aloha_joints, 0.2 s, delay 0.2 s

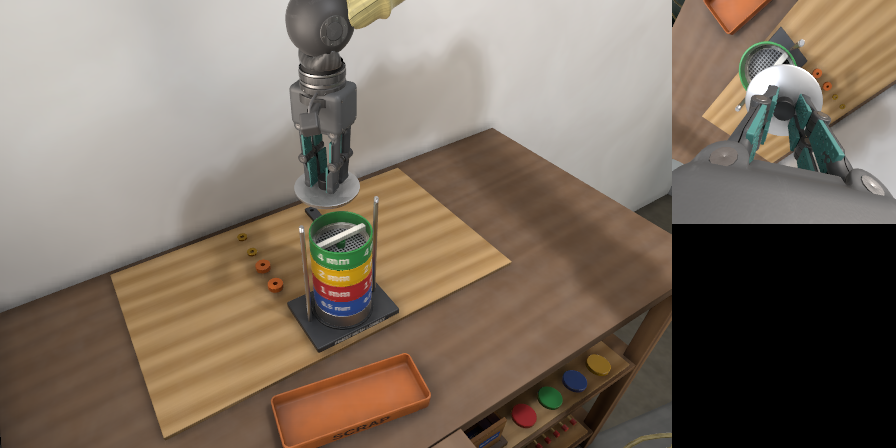R joints 149 37 29 107 130 67 -34, 696 -277 300, 1 0 -100, 94 -33 1, 25. Torso joints 596. Base. Camera 552 348 748, 16 -74 -65, -98 -18 -3
[2.609, 0.649, 0.507, 1.868, 2.273, 1.174, -0.597, 0.22, 0.596, 0.000, 0.000, 0.000]

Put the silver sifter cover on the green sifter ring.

[2.615, 0.632, 0.520, 1.940, 2.272, 1.135, -0.529, 0.13, 0.596, 0.000, 0.000, 0.000]
